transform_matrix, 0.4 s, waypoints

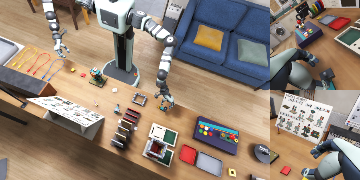R 450 -217 203, -1 58 -82, 100 0 -1, 36, tips 13 15 105, 19 64 105, 5 63 106, -8 34 55. L 479 629 109, 31 1 -95, 4 -100 0, 47, tips 13 -10 105, 20 -69 105, 5 -69 105, -8 -34 56. Base. Camera 964 521 1154, -43 -13 -89, -40 91 6
right matrix: 0.005 1.000 -0.010 0.450 0.817 0.002 0.577 -0.217 0.577 -0.011 -0.817 0.203; gripper: 0.036; thumb: 0.013 0.015 0.105; index: 0.019 0.064 0.105; middle: 0.005 0.063 0.106; ring: -0.008 0.034 0.055
left matrix: 0.948 0.038 0.315 0.479 0.036 -0.999 0.013 0.629 0.315 -0.001 -0.949 0.109; gripper: 0.047; thumb: 0.013 -0.010 0.105; index: 0.020 -0.069 0.105; middle: 0.005 -0.069 0.105; ring: -0.008 -0.034 0.056
base: 0.000 0.000 0.000

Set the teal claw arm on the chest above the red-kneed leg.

right matrix: 0.006 1.000 -0.010 0.451 0.820 0.001 0.573 -0.217 0.573 -0.012 -0.820 0.204; thumb: 0.012 0.015 0.105
left matrix: 0.950 0.064 0.306 0.479 0.060 -0.998 0.024 0.636 0.307 -0.005 -0.952 0.107; gripper: 0.046; thumb: 0.013 -0.009 0.105; index: 0.020 -0.070 0.105
